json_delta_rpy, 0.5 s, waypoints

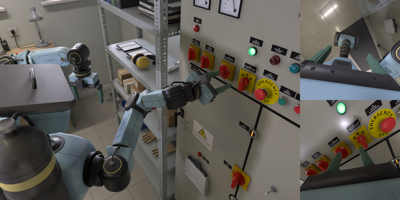R 332 -556 1407, 71 -70 -1, -65 -65 -39, 55. L 292 -13 1271, 0 0 -100, 0 -100 0, 110. Camera -426 -518 1827, 78 25 -57, 27 -96 -4

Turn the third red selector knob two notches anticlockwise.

{"right": {"position": {"x": 44.3, "y": 12.6, "z": 0.0}, "rotation": {"roll": 14.2, "pitch": -13.5, "yaw": -1.7}}, "left": {"position": {"x": -0.1, "y": 0.0, "z": -0.7}}}
